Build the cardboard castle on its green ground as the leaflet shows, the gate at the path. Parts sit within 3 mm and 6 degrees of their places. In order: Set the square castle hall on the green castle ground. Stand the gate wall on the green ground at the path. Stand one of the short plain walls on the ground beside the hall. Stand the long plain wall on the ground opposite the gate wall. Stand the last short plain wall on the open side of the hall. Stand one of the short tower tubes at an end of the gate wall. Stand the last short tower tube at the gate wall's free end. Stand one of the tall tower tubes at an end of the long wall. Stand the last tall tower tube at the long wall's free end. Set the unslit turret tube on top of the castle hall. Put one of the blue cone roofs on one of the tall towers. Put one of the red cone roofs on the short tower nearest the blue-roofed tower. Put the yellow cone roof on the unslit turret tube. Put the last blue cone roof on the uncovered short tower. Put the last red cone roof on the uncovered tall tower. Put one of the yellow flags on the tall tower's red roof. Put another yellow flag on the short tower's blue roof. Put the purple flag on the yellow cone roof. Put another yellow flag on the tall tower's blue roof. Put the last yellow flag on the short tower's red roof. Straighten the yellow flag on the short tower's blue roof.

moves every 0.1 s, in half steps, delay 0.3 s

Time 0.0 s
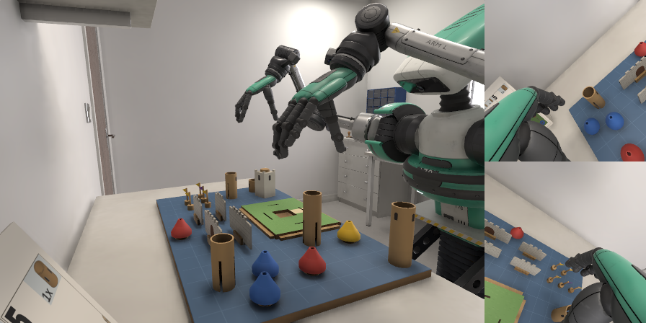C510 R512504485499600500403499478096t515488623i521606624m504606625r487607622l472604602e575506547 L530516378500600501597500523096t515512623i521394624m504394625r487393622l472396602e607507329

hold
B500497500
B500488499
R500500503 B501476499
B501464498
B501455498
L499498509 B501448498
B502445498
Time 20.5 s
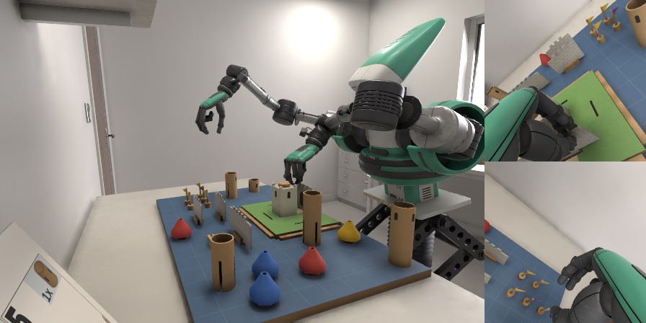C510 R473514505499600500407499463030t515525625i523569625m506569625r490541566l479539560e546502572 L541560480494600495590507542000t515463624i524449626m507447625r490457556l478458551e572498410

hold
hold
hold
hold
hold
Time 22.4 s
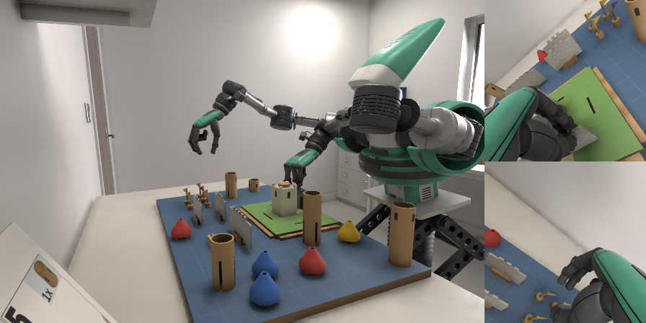C510 R468531483496600498407496463030t515525625i523569625m506569625r490541566l479539560e541508559 L541564480495600495590506542000t516463624i524449626m507447625r490457556l478458551e571500410

R489558437
R494540464 L502500501
R498518486
R500506497
hold
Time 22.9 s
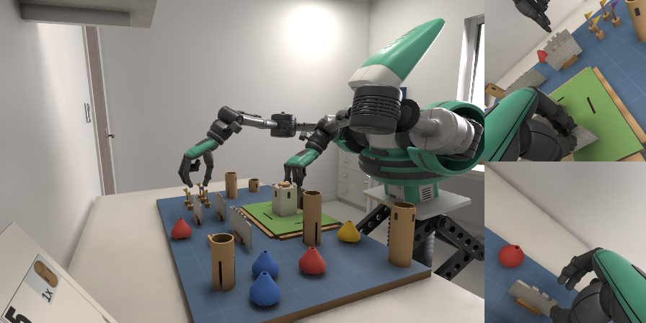C510 R464551460493600497407492463030t515525625i523569625m506569625r490541566l479539560e539515540 L541564480495600495590506542000t516463624i524449626m507447625r490457556l478458551e571500410

hold
R500516500500500503500t500505499i500499500m500498500 L500498500t502491497i498505498m499504498
R500532500t500507499i500496500m500496500 Lt501497499i499502499m500501499
R499542502 L500498500t500501500i500499500m500499500
R500538500t500504500i500496500m500496500 Lt500501500i500499500m500499500
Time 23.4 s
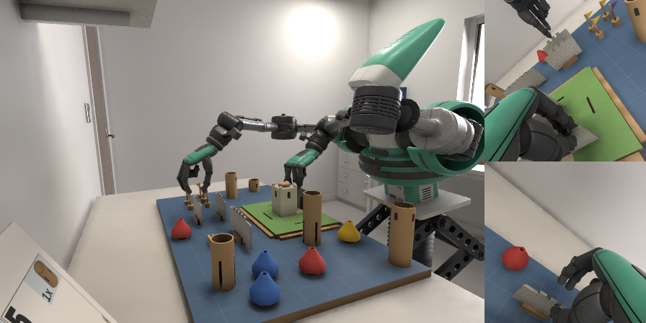C510 R464553458493600496407492463030t515525625i523569625m506569625r490541566l479539560e539517538 L541564480495600495590506542000t516463624i524449626m507447625r490457556l478458551e571500410

R500522500502502501500t500503500i500496500m500496500 L500496500t500502500i500498500m500498500
Rm500496500 L500494500t500502500i500497500m500497500
R502498501500500500500t500503500i500496500m500496500 L501478498t500505500i500493500m500493500r500501501l500501501
Rt500503500i500496500m500496500 L501456498t500510500i500486500m500488500r500500503l501502504e509478494
R500500500t500504500i500496500m500496500 L498428489t500511500i500486500m500488500r500501504l500501503e520466482
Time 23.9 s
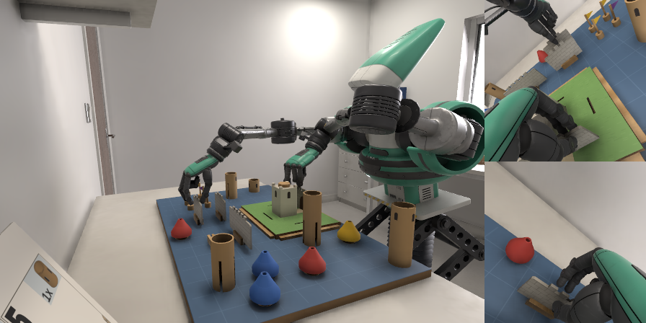C510 R464562458491600497407491464017t515532624i523564625m506564625r490541566l479539560e539521539 L541563480495600495590506542003t515465624i524447626m507446625r490457556l478458551e571500410

Rt499504500i500496500m500496500 L493410473501500498500t500507500r500502507l501502505e536450467
R501498498t499504500i500496500m500496500 L484408444502502497500t500502500l500500503e555448444
Rt500504500i500496500m500496500 L477418416502504497500r500501505l500500503e566470422
Rt500504500i500496500m500496500 L472434396502504497500i499500500r500500502l500500502e570498410
Rt500499500i500496500m500501500 L469448386502504497500r500500502e569516414
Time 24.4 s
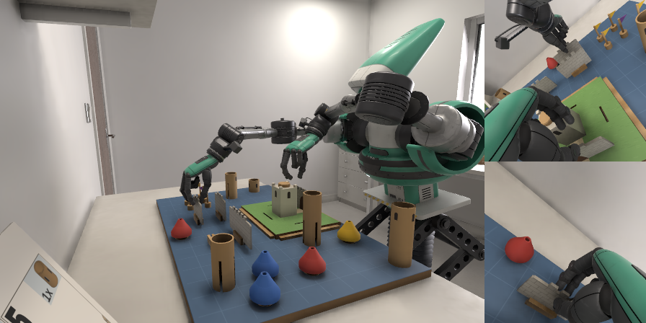C510 R463562458491600497407491464007t515536624i523559625m506558625r490541566l479539560e539521539 L540549477495600495590506542029t515476624i524432626m507432625r490459561l478460555e576493406

Rt500501500i500499500m500499500 L466458384502504497500e570520424
Rt501506498i500499499m500497499r500500499l500500499 L466464384502504497500l501500501
Rt501512496i499497498m500495498r500500497l501500497 L467470385502504497500
Rt502513495i499495498m500495497 L470482394502504497500
Rt501512496m499495497r500500497 L477500422l500501501
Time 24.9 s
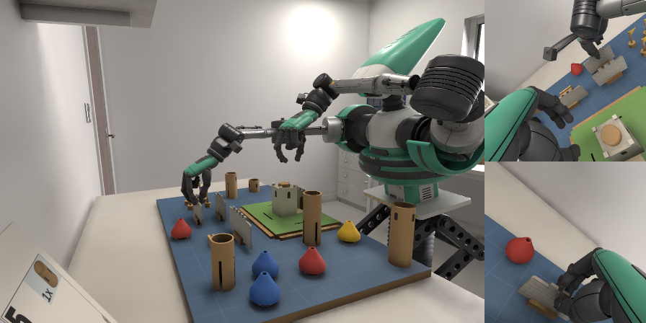C510 R464562458491600497407491464003t515537625i524554626m506555625r490541566l479539560e539521539 L532532450498600499592502539029t515475624i523431626m507431625r490460566l478460558e594492384

Rm499494497r500500497l501500497 L487516453500502500500
L496514482
Rr500500497 L500504497
Rr500500497l500500498
hold
